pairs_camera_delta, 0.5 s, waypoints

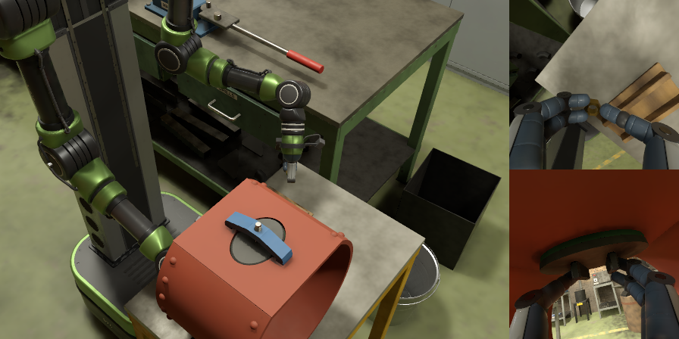R 5 156 1082, 61 0 -79, -57 69 -44, 43, tips 0 -27 143, 12 34 146, -12 32 147. L 97 14 1521, 0 68 73, -2 73 -68, 13, tips 0 16 129, 12 -14 130, -12 -14 131. Base. Camera 1169, 1 -68 -73

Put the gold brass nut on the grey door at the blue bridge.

R: position x=+1 y=-5 z=-4 rotation rx=-0.5 ry=+0.1 rz=-0.3 grip=-15 thumb thumb_x=+0 thumb_y=+25 thumb_z=-9 index index_x=+0 index_y=-27 index_z=-7 middle middle_x=+0 middle_y=-24 middle_z=-8 | L: position x=-5 y=-94 z=-122 rotation rx=-2.7 ry=+22.7 rz=+9.8 grip=-13 thumb thumb_x=+0 thumb_y=-3 thumb_z=-1 index index_x=+0 index_y=+2 index_z=-1 middle middle_x=+0 middle_y=+3 middle_z=-1 | base forward=+0 left=+0 turn_left=+0.0
